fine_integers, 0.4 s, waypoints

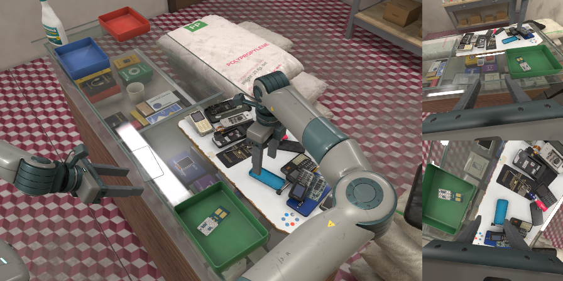R 646 -364 122, 0 0 -100, 88 -48 0, 66. L 514 -19 138, 54 -51 -67, -69 -72 0, 70. Camera -62 -363 934, 68 14 -72, 17 -99 -4
64553,-36398,12187,27005,16026,65,6596,51379,-1854,13807,24362,-9762,10867,6996

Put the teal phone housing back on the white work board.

62299,-35973,14872,27031,16012,-108,6596,51452,-1818,13756,24357,-9738,10921,6996
